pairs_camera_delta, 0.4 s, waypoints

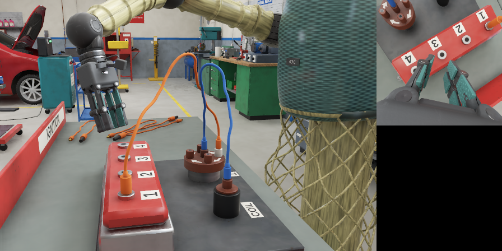R -190 -9 822, 27 96 5, -58 20 -79, 33. Base. Camera 384, 0 -97 -25

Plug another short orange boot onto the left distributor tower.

position x=-25 y=-13 z=+91 rotation rx=+6.2 ry=-24.0 rz=+6.1
